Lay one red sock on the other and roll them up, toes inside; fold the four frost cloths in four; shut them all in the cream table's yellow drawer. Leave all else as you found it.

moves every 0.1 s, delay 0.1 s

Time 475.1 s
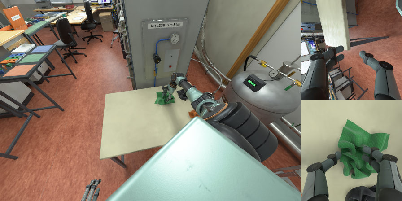C550 R531676400473596502480493598051t500465645i512534646m488533646e565605323 L430671244503561579498579439037t500528646i512473646m488474646e467608134 E460550

R500516502498500500500
R500515501
R499514500
R500511500
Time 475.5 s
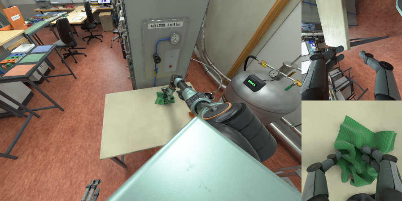C550 R531683401473596499480495598051t500465645i512534646m488533646e558604326 L430671244503561579498579439037t500528646i512473646m488474646e467608134 E460550

R500508500
R500504500
hold
hold
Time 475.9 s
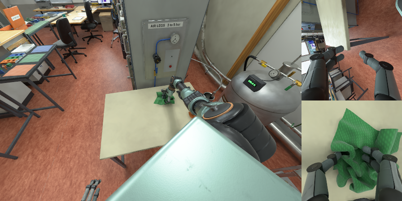C550 R531686402473596499480495598051t500465645i512534646m488533646e555604327 L430671244503561579498579439037t500528646i512473646m488474646e467608134 E460550

hold
hold
hold
Rt500505500i500495500m500496500
hold
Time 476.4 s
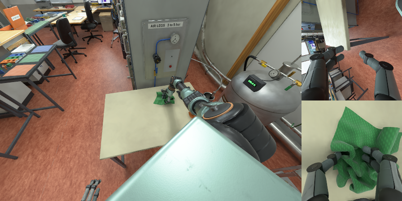C550 R531686402473596500480495598051t500465645i512534646m488533646e555604327 L430671244503561579498579439037t500528646i512473646m488474646e467608134 E460550

Rt500505500m500496500
Rt500505500i500495500m500496500
Rt500505500i500495500m500496500
Rt500505500m500496500
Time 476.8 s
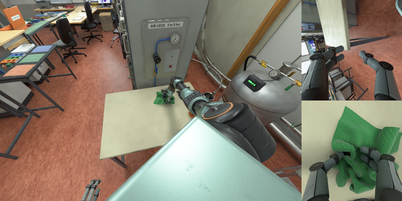C550 R531686402474596500480495598039t500472645i512528646m488529646e555604327 L430671244503561579498579439037t500528646i512473646m488474646e467608134 E460550

Rt500505500i500495500m500496500
Rt500505500i500495500m500496500
Rt500505500m500496500
Rt500505500i500495500m500496500
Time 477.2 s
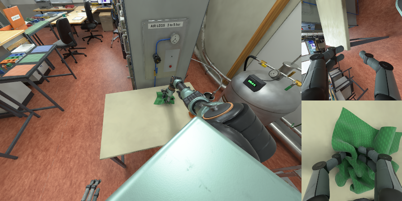C550 R531686402474596500480495598028t500478645i512522646m488524646e555604327 L430671244503561579498579439037t500528646i512473646m488474646e467608134 E460550

Rt500505500i500495500m500496500
Rt500505500m500496500
Rt500505500i500495500m500496500
Rt500505500i500495500m500496500
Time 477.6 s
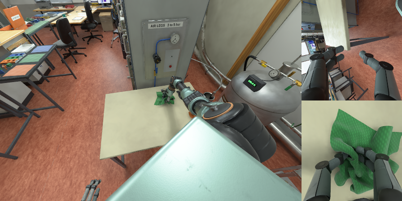C550 R531686402474596500480495598017t500484645i512518646m488519646e555604327 L430671244503561579498579439037t500528646i512473646m488474646e467608134 E460550

Rt500505500i500495500m500496500
Rt500505500i500495500m500496500
Rt500505500i500495500m500496500
Rt500505500i500495500m500496500
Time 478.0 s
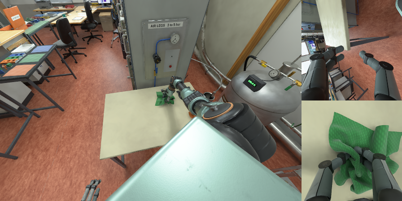C550 R531686402474596500480495598007t500489645i512512647m488515646e555604327 L430671244503561579498579439037t500528646i512473646m488474646e467608134 E460550

Rt500505500i500495500m500496500
Rt500505500i500495500m500496500
Rt500505500i500494500m500495500
Rt500506499i500493499m500495500
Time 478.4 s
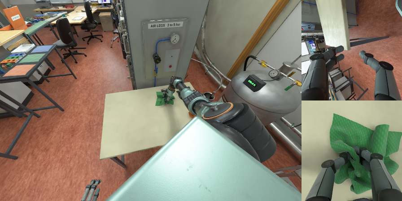C550 R531686402474596500480495598000t500494646i512509648m488512647e555604327 L430671244503561579498579439037t500528646i512473646m488474646e467608134 E460550

Rt500502499i500492499m500494500
Ri500496498m500493499
Rm500493499
Rm500492499
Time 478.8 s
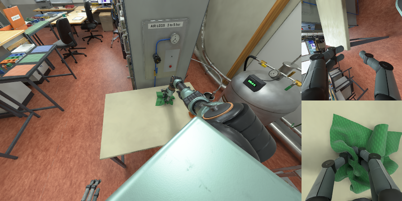C550 R531686402474596500480495598000t500493647i512507648m488508648e555604327 L430671244503561579498579439037t500528646i512473646m488474646e467608134 E460550

hold
Rt500508496i500493497m500494497
Rt500517491i500486494m500487493
R500500498t500525485i500479489m500481489
Rt500526485i500478489m500479489
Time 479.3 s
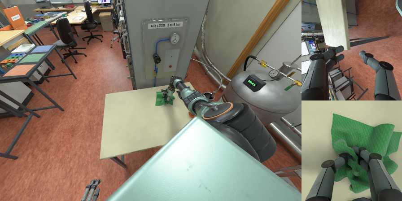C550 R531686402474596500480495598000t500493646i512507647m488507648e555604327 L430671244503561579498579439037t500528646i512473646m488474646e467608134 E460550

Rt500526485
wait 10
Rt500523487i500481490m500481490
Rt500521488i500483491m500483491
Rt500515492i500487494m500488494
Rt500513494i500489495m500489495
hold
hold
hold
hold
R498498493500499500500
R496497486
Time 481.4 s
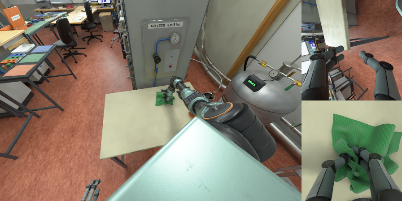C550 R531686402474596500480495598000t500494646i512506647m488507647e555604327 L430671244503561579498579439037t500528646i512473646m488474646e467608134 E460550

R493496479500499500500
R491496475500498500500
R490498473
R490499473500498501500
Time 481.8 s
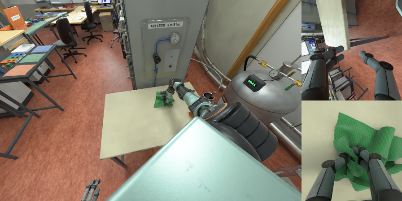C550 R528685393474597499477495597000t500494646i512506647m488507647e562609320 L430671244503561579498579439037t500528646i512473646m488474646e467608134 E460550

R490499473
R490498473
R490499472500499500500
R490499473500498500500
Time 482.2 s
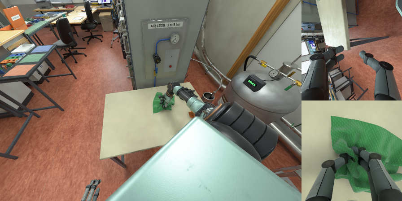C550 R524685382473596499476495597000t500494646i512506647m488507647e570612313 L430671244503561579498579439037t500528646i512473646m488474646e467608134 E460550

R490499473
R490499473499498501500
R490499473
R490499474500498500500
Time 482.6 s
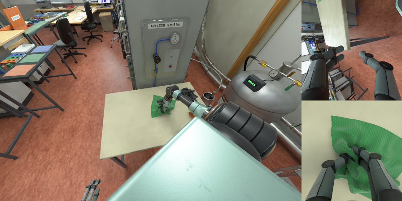C550 R520685372473596498474495596000t500494646i512506647m488507647e575614306 L430671244503561579498579439037t500528646i512473646m488474646e467608134 E460550

R490499473500498500500
R490499473
R489499473499499501500
R489499473
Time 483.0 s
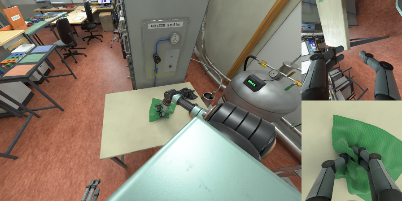C550 R516685361473596497472495596000t500494646i512506647m488507647e578615301 L430671244503561579498579439037t500528646i512473646m488474646e467608134 E460550

R490499473500498500500
R490500473500498500500
R489499473
R490499474500499500500
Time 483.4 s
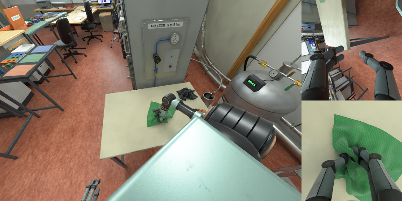C550 R511685350473596497470495595000t500494646i512506647m488507647e580617294 L430671244503561579498579439037t500528646i512473646m488474646e467608134 E460550

R490499474500498500500
R490500473
R489499474
R490499473499499500500
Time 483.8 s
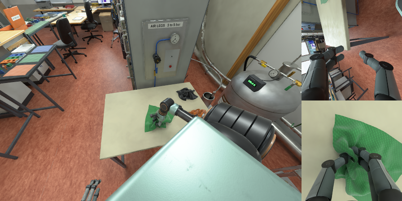C550 R507685339473596496468495595000t500494646i512506647m488507647e580620287 L430671244503561579498579439037t500528646i512473646m488474646e467608134 E460550

R490499474500498500500
R490500473500498500500
R489500473
R490499474500499501500
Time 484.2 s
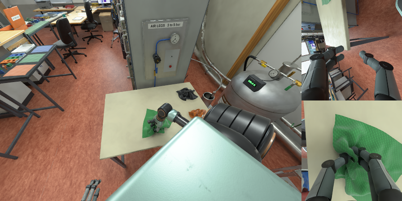C550 R503685329473596496466495594000t500494646i512506647m488507647e577623278 L430671244503561579498579439037t500528646i512473646m488474646e467608134 E460550

R492499479
R494500485500499500500
R497500493499499500500
hold
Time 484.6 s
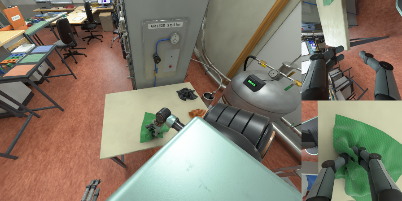C550 R500685321473596495465495594000t500494646i512506647m488507647e574626270 L430671245503561579498579439037t500528646i512473646m488474646e467608135 E460550

hold
hold
hold
hold
R498500493
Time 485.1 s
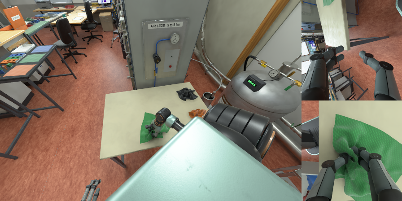C550 R500685321472596495465495593000t500494646i512506647m488507647e574626270 L430671244503561579498579439037t500528646i512473646m488474646e467608134 E460550

R497500487
R496499480
R495499477500499500500
R494499475500499501500
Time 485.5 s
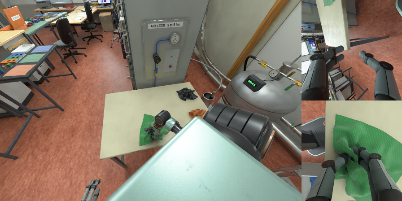C550 R499685315472596494465495593000t500494646i512506647m488507647e572627264 L430671244503561579498579439037t500528646i512473646m488474646e467608134 E460550

R494500475500499501500
R494500475
R495500476
R496499480
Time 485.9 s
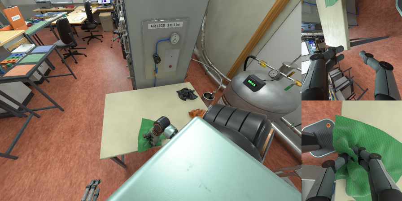C550 R496685305471596494464495593000t500494646i512506647m488507647e568627252 L430671244503561579498579439037t500528646i512473646m488474646e467608135 E460550

R497499486500499500500
R499500493
R500500498
hold
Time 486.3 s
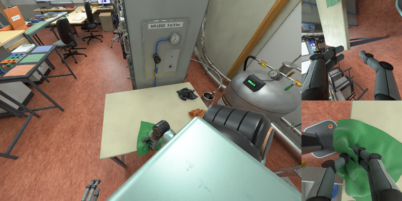C550 R495685300472596494463494593000t500494646i512506647m488507647e564626244 L430671245503561579498579439037t500528646i512473646m488474646e467608135 E460550

hold
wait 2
R499500500
hold
hold
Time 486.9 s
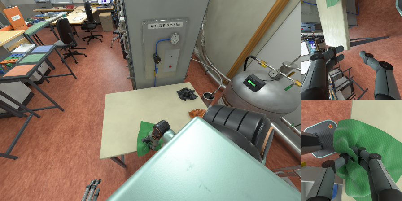C550 R495685300472596494463495593000t500494646i512506647m488507647e564626244 L430671245503561579498579439037t500528646i512473646m488474646e467608135 E460550

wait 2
Rt500510495i500491496m500492496
Rt500498498i500503498m500503498
Rt500484499i500516499m500515499
Rt500479500i500519500m500519500
Rt500481501i500517501m500517501
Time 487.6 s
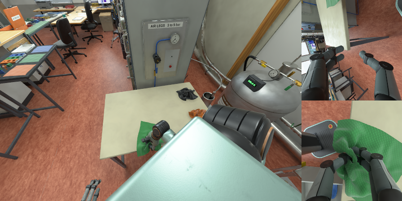C550 R495685300472596494463495593002t500490645i512510646m488510646e564626244 L430671245503561579498579439037t500528646i512473646m488474646e467608135 E460550

Rt500491500m500509500
Rt500497500i500504500m500503500
hold
hold
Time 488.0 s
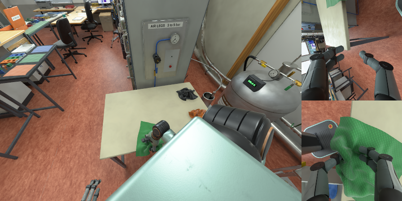C550 R495685300472596494463495593036t500473645i512526647m488526647e564626244 L430671245503561579498579439037t500528646i512473646m488474646e467608135 E460550

hold
R500499501
R500498501
hold
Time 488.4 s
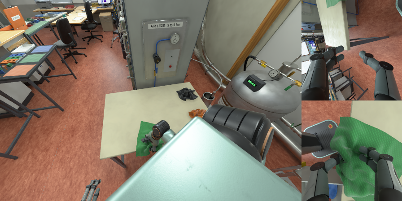C550 R495685300472596494463495593036t500473645i512526647m488526647e564626244 L430671245503561579498579439037t500528646i512473646m488474646e467608135 E460550

R501498500
R501498500
hold
R500499500
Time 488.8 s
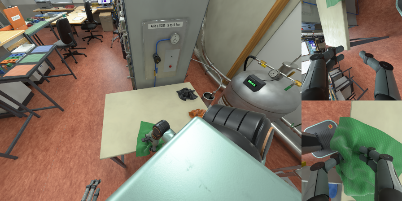C550 R495684300471596494463495593036t500473645i512526647m488526647e564626244 L430671245503561579498579439037t500528646i512473646m488474646e467608135 E460550

hold
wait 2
R501493500
R503485500
R506479499
